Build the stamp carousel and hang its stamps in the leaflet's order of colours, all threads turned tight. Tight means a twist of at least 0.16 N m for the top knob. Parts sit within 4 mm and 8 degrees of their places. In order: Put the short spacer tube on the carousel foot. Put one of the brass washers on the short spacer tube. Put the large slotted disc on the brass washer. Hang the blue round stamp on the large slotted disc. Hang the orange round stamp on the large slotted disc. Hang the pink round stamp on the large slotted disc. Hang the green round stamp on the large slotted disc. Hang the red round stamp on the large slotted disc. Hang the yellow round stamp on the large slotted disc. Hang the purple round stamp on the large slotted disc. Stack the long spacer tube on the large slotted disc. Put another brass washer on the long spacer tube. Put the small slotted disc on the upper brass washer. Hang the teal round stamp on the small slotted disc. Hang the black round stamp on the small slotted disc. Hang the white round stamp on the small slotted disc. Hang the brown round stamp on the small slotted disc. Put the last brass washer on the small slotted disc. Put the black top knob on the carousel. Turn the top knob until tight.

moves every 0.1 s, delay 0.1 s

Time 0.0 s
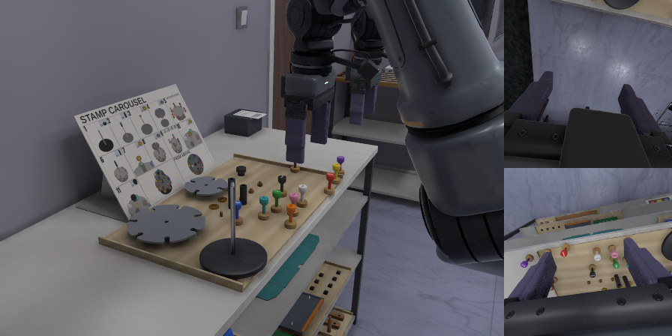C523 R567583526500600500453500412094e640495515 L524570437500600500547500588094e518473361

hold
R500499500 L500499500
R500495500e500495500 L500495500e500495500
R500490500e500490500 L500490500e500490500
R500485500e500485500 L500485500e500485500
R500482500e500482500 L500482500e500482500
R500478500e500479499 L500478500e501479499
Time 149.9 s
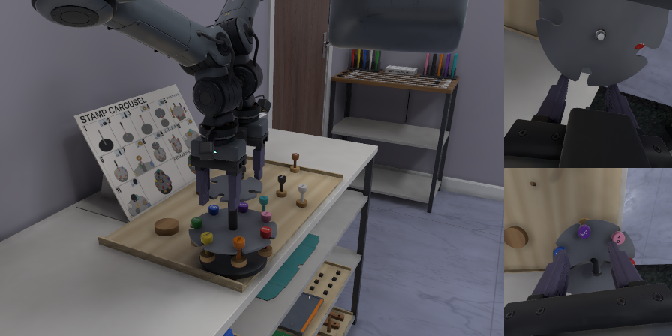C523 R497606490501600502594500467054e501505555 L485607457500600498594500466053e446503406

R499501497 L502501503
R500500500 L501500501
R501499503 L499499497
R502499506 L498499493
R502500506 L498499494
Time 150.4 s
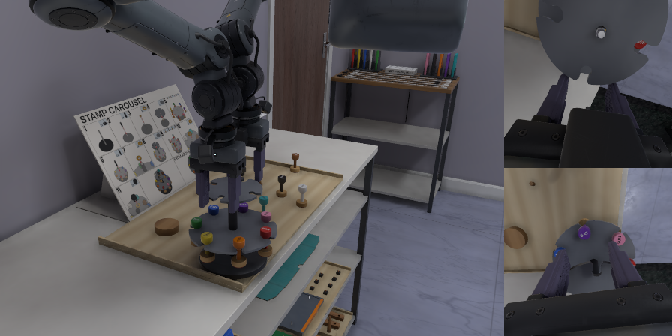C523 R497606491500600500594500466054e502505556 L485607456500600499594500466053e446504405

L499500498
hold
hold
R501495504 L499495497
R503490508500499500487 L496491493500499500500
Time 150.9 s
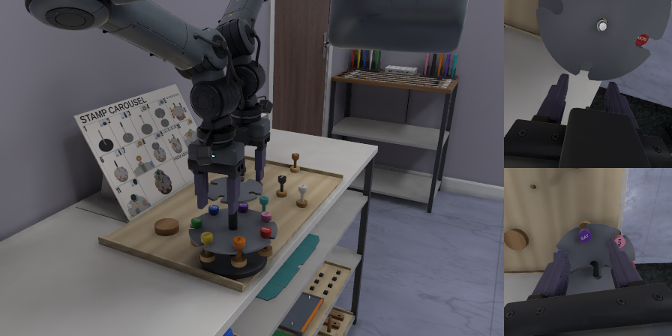C523 R498606492500600500594500466054e503505558 L484607455500600500594500466053e445504403

R503490512500496500500 L487491489500497500500
R505493513500492500500e508490513 L478492486500494500500
R506497516500487500500e511491516 L467495483500491500500
R507499520500483500500e514492517 L459499480500489500500
R508500521500482500500e516493518 L455500479500488500500
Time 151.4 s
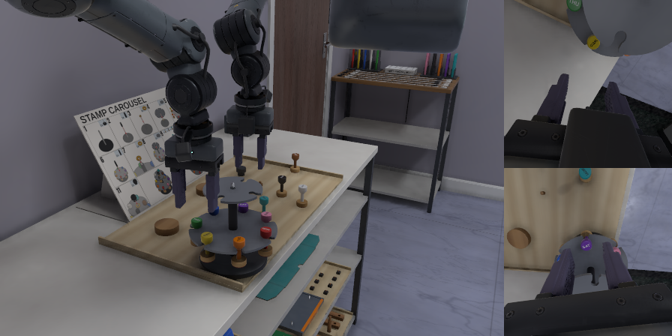C523 R500603499500600500598500481041e508501564 L472603447500600500597500477053e444499392

R508501521500481500500e516492517 L455500480500487500500
R508504522500481500500 L455500480500487500500
R508507522500481500500 L455501480500488501500
R508513522500481500500 L460506482500489501500e503498482
R508519522500481499500 L468510485500491500500e502500490
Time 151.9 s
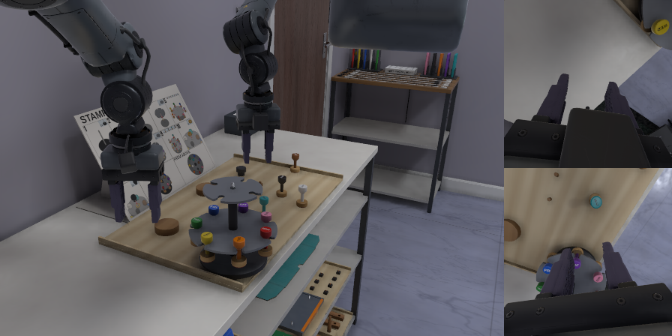C523 R505606513500600500598500521041e519498575 L446604435500600500600500502053e445496373

R508525521500481500500e524516514 L480511491500494500500
R507530520500482500500e524520512 L490510496
R507536517500486500500e521524507 L497507498500499500500
R504538513500489500500e517526503
R503530506
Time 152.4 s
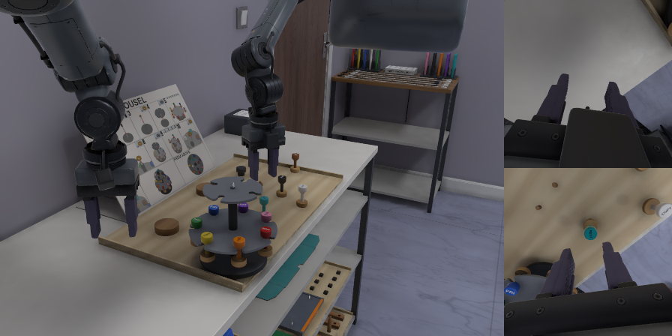C523 R508621522501600500588500547041e528506579 L440608432500600500600500508053e446497372

R501519502500498501500
R499509501
hold
hold
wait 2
R500504500
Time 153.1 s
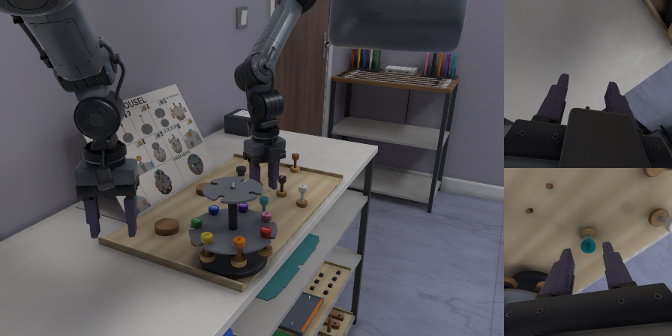C523 R509629523500600500586500550041e531512578 L440608432500600500600500508053e446497372

R500509500
R500514499
R500517499
R500516500
R501511500
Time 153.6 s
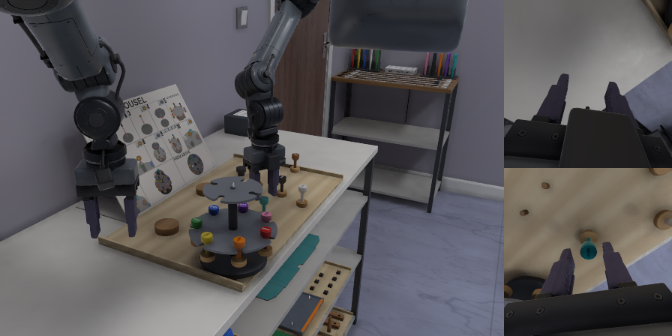C523 R508635523500600500586500550041e530517576 L440608432500600500600500508053e446497372

R501505500
hold
R499500500
hold
R500500500500500500460
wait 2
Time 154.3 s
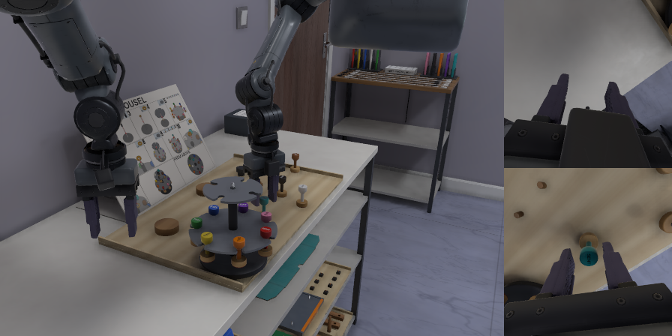C523 R509637523500600500586500550041e530518576 L440608432500600500600500508053e446497372

hold
hold
hold
hold
hold
R500495500
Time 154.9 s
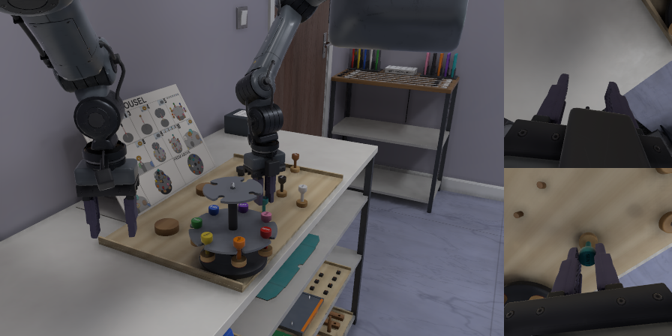C523 R509637523500600500586500550022e530518576 L440608432500600500600500508053e446497372

R500488500
R499476500
R499466499e499480507
R494461494
R489459488 L500500500
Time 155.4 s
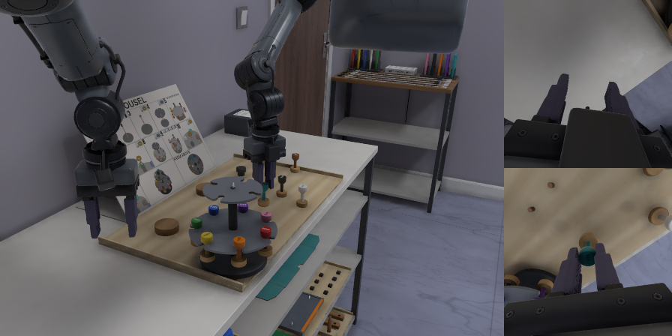C523 R508625522499600500586501550022e531512579 L440608432500600500600500508053e446497372

R482461480
R477465475
R474469471
R472473470e464485475
R470480468e464489471
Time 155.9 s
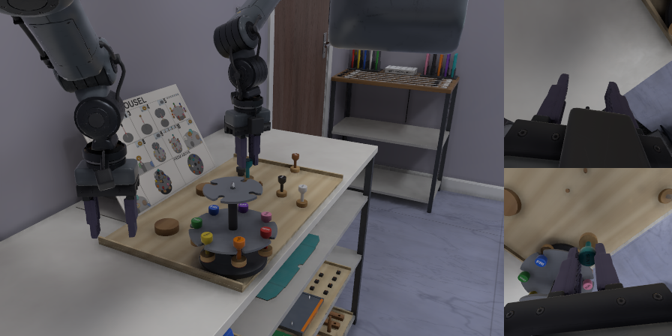C523 R495604508500600500586500550022e515501571 L440608432500600500600500508053e446497372

R468486465
R468492464
R468497464
R470499467
R474500471500500500500
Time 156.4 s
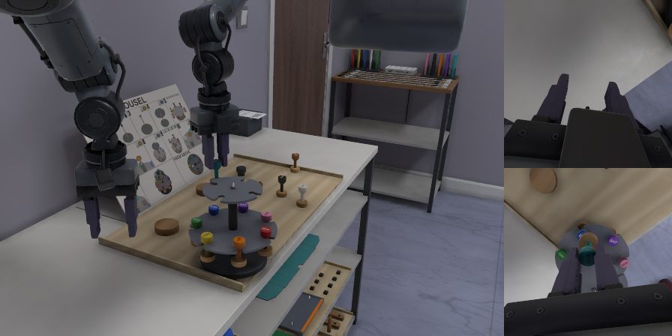C523 R480600491500600500586500550022e502501556 L440608432500600500600500508053e446497372

R482500480
R489500488
R495500495
R498500499
hold
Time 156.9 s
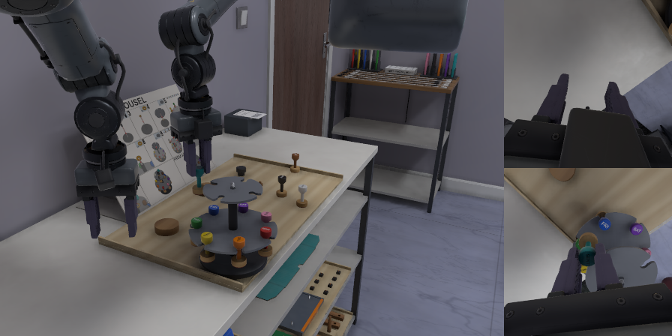C523 R472600483500600500586500550022e495502546 L440608432500600500600500508053e446497372

hold
hold
hold
R500500501
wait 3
R505500499500500501500
R510499497499500501500
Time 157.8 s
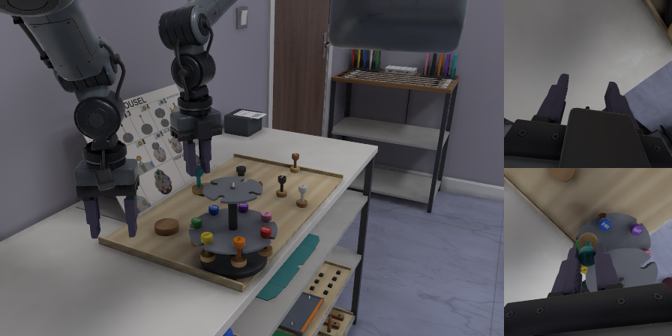C523 R473600483500600500586501550022e496502546 L440608432500600500600500508053e446497372

R513500495499500501500e501499502
R512500494
R512500493
R512501493
R509503495
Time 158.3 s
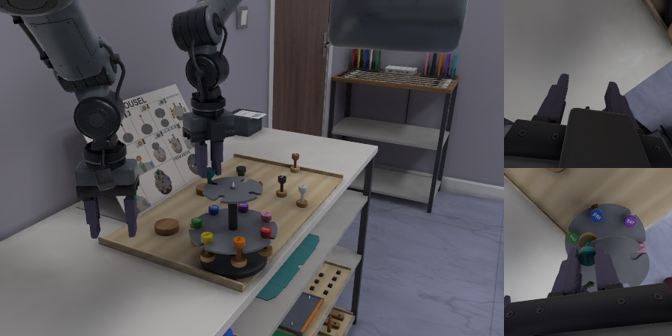C523 R479600480499600499586502550022e496502547 L440608432500600500600500508053e446497372

R506505497
R503506499
R501506500
hold
hold
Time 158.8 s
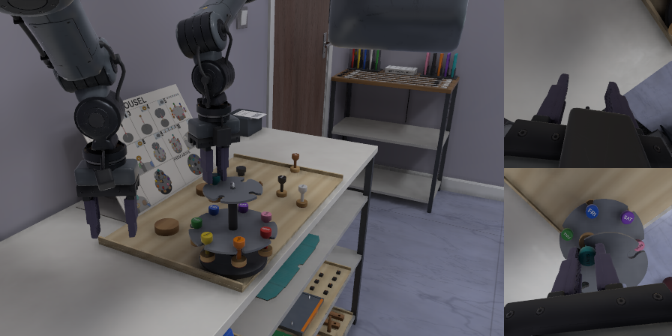C523 R481603479499600499586502550022e496505546 L440608432500600500600500508053e446497372

hold
R500500500500500500519
hold
hold
hold
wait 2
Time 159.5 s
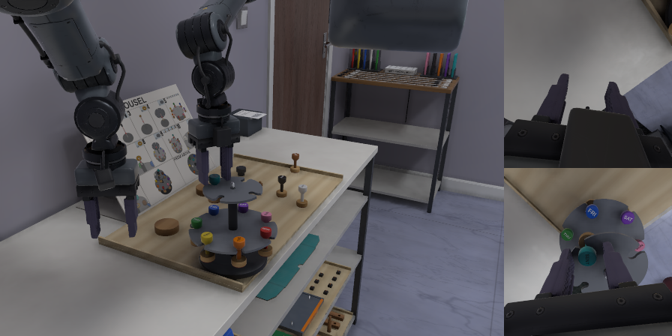C523 R481603479499600499586502550041e496505546 L440608432500600500600500508053e446497372

R500497500
R500491500
R500486501e498487502
R501483503e497479502
R505485510e501477509
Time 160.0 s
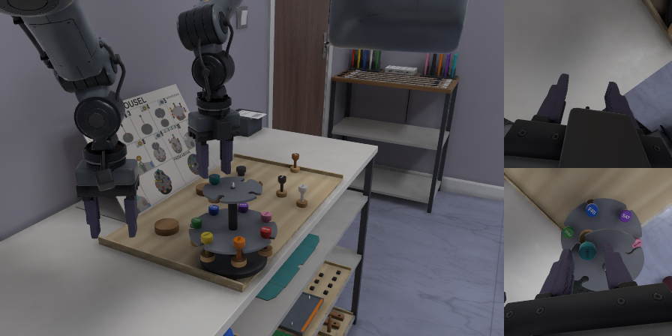C523 R481598479499600499586502550041e495502546 L440609432500600500600500508053e446497372

R511488521e509484519
R518493533e518491530
R523497542e527494539
R524499546e533495541
R525501547e538496541
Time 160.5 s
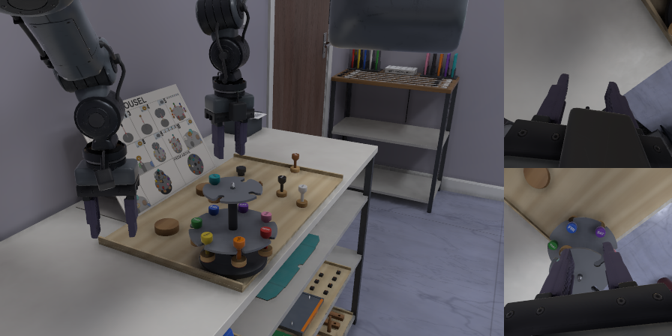C523 R490594495499600499586502550041e502494559 L440608432500600500600500508053e446497372

R525502546500500499500
R525503546
R525506547
R525510546
R524515545
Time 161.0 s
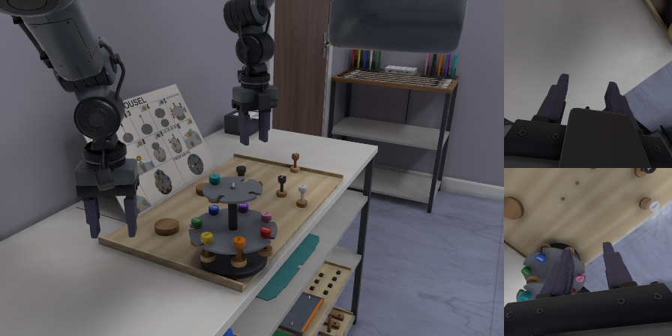C523 R505597524499600499586501550041e533493584 L440608432500600500600500508053e446497372

R523519543
R523523542501500500500
R521525541
R521529539
R520532537e536510503
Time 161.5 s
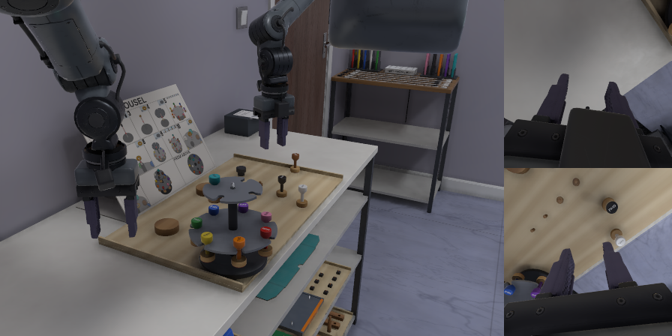C523 R517610547500600500586501550041e559497591 L440608432500600500600500508053e446497372

R516535530e524514500
R511538521e507515498
R505533511500500500500e495514497
R502523504
R500513501
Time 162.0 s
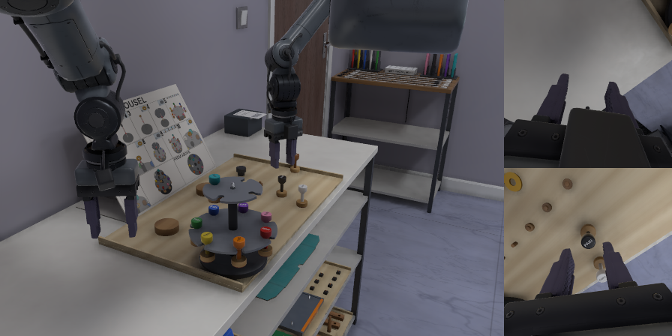C523 R522627557500600499586500550041e563504590 L440608432500600500600500508053e446497372

hold
hold
hold
hold
R500504500
R500509501
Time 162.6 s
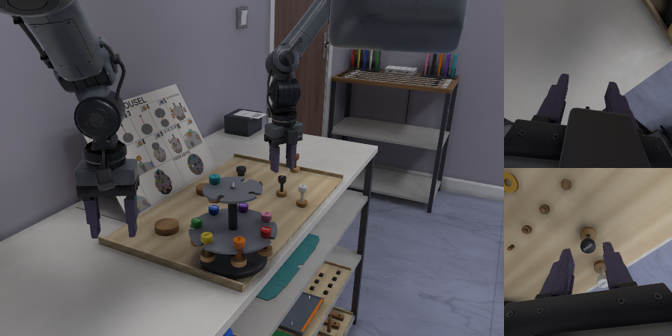C523 R522629557500600500586500550041e562505590 L440608432500600500600500508053e446497372

R500514500
R500517499
R499516500
R500511500
R500505500
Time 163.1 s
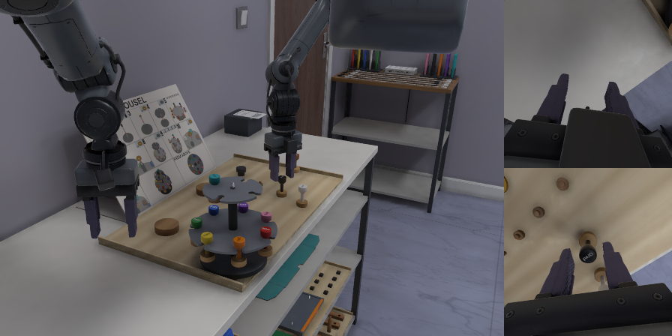C523 R522636557500600500586500550041e559508589 L440608432500600500600500508053e446497372

hold
hold
R500500500
R500500500500500500460
hold
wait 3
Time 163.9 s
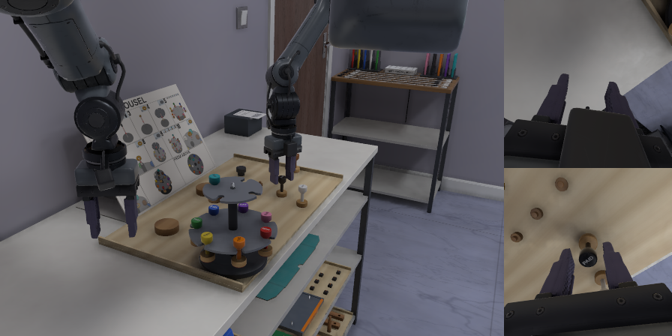C523 R522637557500600500586500550039e559509589 L440608432500600500600500508053e446497372

hold
hold
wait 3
R500494500
R500486500
R500474500
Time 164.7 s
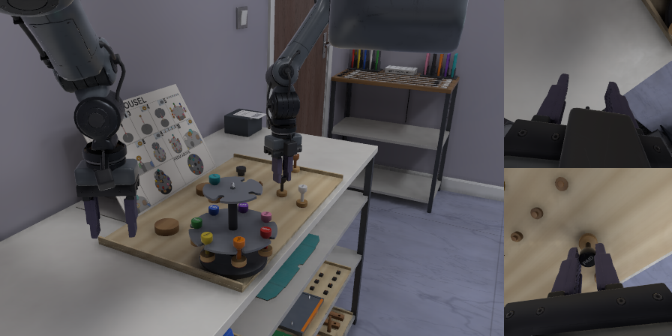C523 R522636557500600499586500551022e559509589 L440608432500600500600500508053e446497372

R499465498
R498463490
R497466479
R495471466e485494499
R494475458
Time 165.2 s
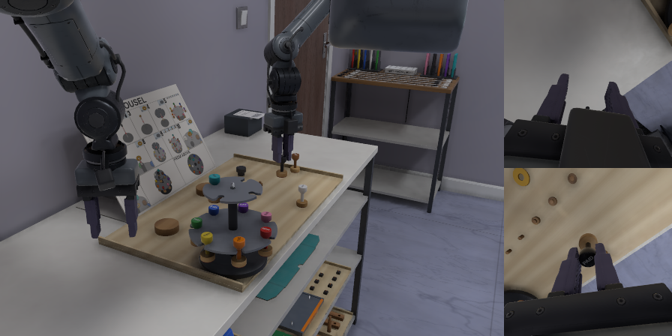C523 R522619552500600500586501550022e565501591 L440608433500600500600500508053e446497372

R493476455
R494478454500500499500
R493480453
R493482451e445505482
R493486450e440505476
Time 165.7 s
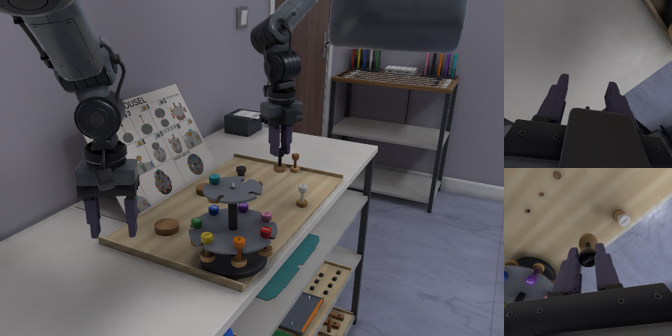C523 R518606528500600500586500550022e547503587 L440608432500600500600500508053e446497372

R493489450
R493492449
R493496449e439501452
R493499448e438491444
R492499449e448492443
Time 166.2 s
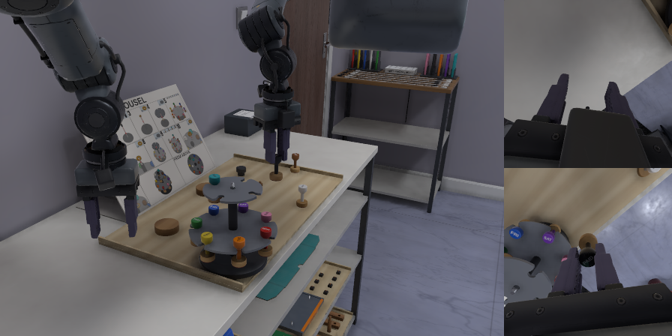C523 R514601500500600500586500551022e514505569 L440608432500600500600500508053e446497372

R493500449e460500443
R493500449500500500500e464494441
R493500453e473495445
R494499459e483500456
R497500471e490500469
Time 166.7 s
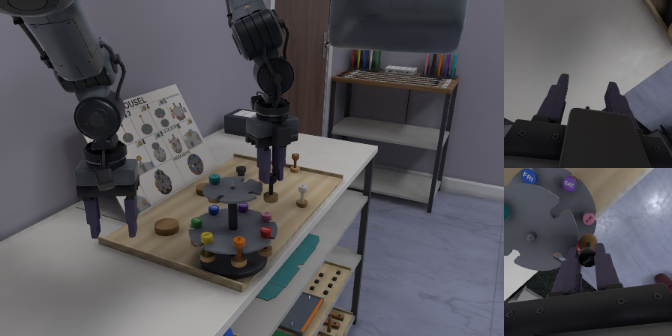C523 R510600470500600500586500550022e490503532 L440608432500600500600500508053e446497372

R498500482e493495479
R498500492
hold
hold
hold
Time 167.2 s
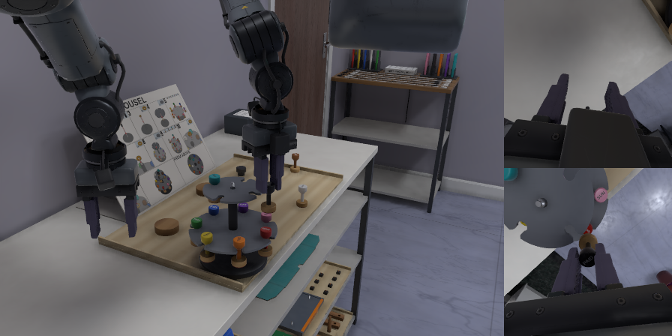C523 R509601463500600500586500550022e488501527 L440608432500600500600500508053e446497372

R496499503
R491499505
R488499507
R487499507
R487500507
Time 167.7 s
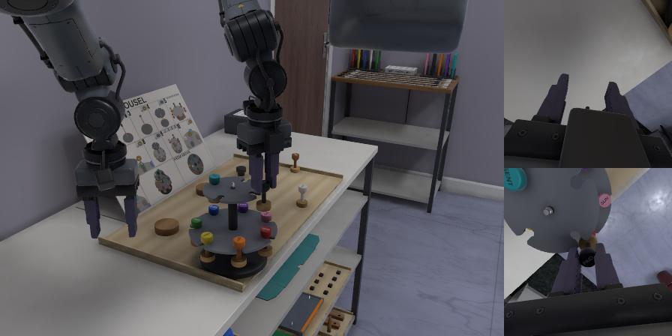C523 R505600465500600500586500550022e489500530 L440608432500600500600500508053e446497372

R488501507
R491503505
R495505503
R498506502
R499506501
